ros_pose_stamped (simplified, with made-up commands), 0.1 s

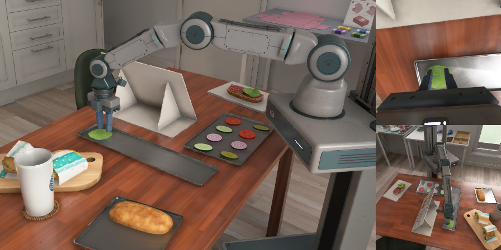R 692 -292 26, 1 1 -100, -71 70 0, 29. Base. Camera 700 1059 717, -20 -87 -45, -98 20 5
pose: {position: {x: 0.6920, y: -0.2918, z: 0.0255}, orientation: {x: -0.386, y: 0.923, z: 0.003, w: 0.004}}
gripper: {position: 0.0294}
base: {forward: 0.0000, left: 0.0000, turn_left: 0.000}

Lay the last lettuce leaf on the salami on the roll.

pose: {position: {x: 0.6912, y: -0.2914, z: 0.0160}, orientation: {x: -0.386, y: 0.923, z: 0.003, w: 0.004}}
base: {forward: -0.0001, left: -0.0001, turn_left: 0.000}
